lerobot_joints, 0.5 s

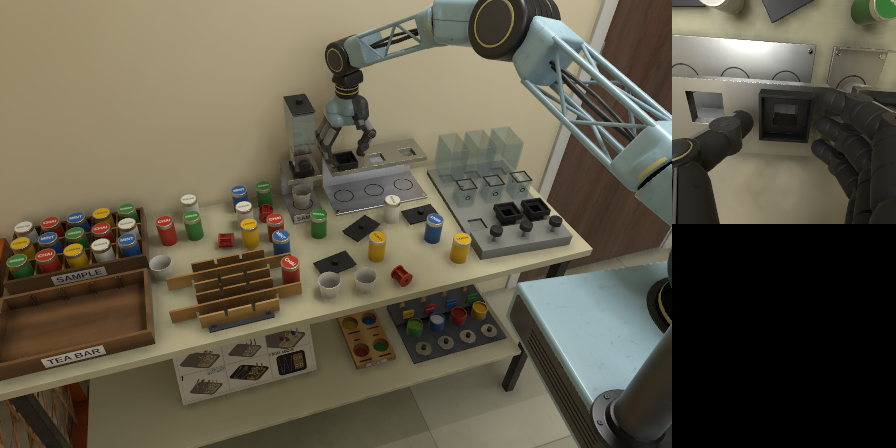R joints -14 70 19 53 -21 60 -66, 892 335 162, 0 -1 -100, -13 99 -1, 64, tips 0 -44 176, 30 43 178, 0 44 178, -30 43 178. Torso joints 609. Base. Camera -281 600 962, 73 -15 -66, -19 -98 1
{"j1.pos": -14.3, "j2.pos": 69.8, "j3.pos": 18.5, "j4.pos": 52.6, "j5.pos": -20.8, "j6.pos": 60.4, "j7.pos": -66.0, "grip.pos": 42, "thumb_x.pos": 0.0, "thumb_y.pos": -43.9, "thumb_z.pos": 175.9, "index_x.pos": 30.3, "index_y.pos": 43.2, "index_z.pos": 178.1, "middle_x.pos": 0.0, "middle_y.pos": 43.9, "middle_z.pos": 178.0, "ring_x.pos": -30.3, "ring_y.pos": 43.1, "ring_z.pos": 178.0, "t1.pos": 609.4, "forward.pos": 0.0, "left.pos": 0.0, "turn_left.pos": 0.0}

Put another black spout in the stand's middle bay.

{"j1.pos": -8.7, "j2.pos": 61.0, "j3.pos": 18.3, "j4.pos": 68.4, "j5.pos": -20.7, "j6.pos": 53.9, "j7.pos": -66.4, "grip.pos": 42, "thumb_x.pos": 0.0, "thumb_y.pos": -44.4, "thumb_z.pos": 175.9, "index_x.pos": 30.3, "index_y.pos": 43.0, "index_z.pos": 178.0, "middle_x.pos": 0.0, "middle_y.pos": 41.8, "middle_z.pos": 178.0, "ring_x.pos": -30.3, "ring_y.pos": 42.8, "ring_z.pos": 178.0, "t1.pos": 609.3, "forward.pos": 0.0, "left.pos": 0.0, "turn_left.pos": 0.0}
